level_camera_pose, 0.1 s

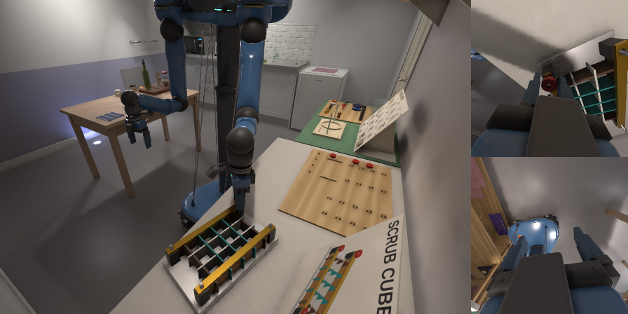R -471 519 962, 0 100 0, -90 0 44, 94. L 17 498 531, 0 100 1, 13 1 -99, 36. Base. Camera 1400, 1 53 85, 100 -1 0
R382630491500600500410500544094 L504624383500600501513501401036 B500500500

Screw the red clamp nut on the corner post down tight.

L504624383500600501513501401000
